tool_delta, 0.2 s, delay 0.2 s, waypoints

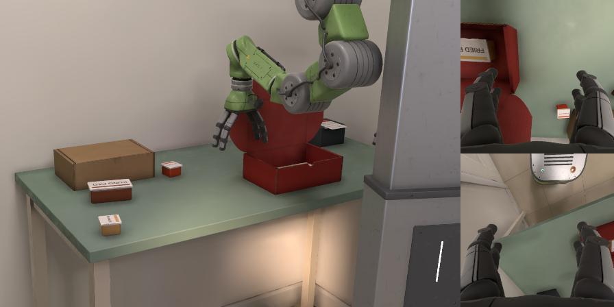R 525 493 1765, 0 100 0, -98 0 -20, 126, tips 18 -74 147, 18 74 147, -18 74 147, -18 -74 147. L 46 487 1703, 1 100 -1, -83 1 -56, 126, tips 18 73 147, 18 -73 147, -18 -73 147, -18 73 147. Base. Camera 634, 1 30 96, 100 -3 0

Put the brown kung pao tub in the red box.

R501500500500500500500t500500500i500500500m500500500r500500500 L501603496499499502500t501500500i500500500m500500500r500500500 B500500500
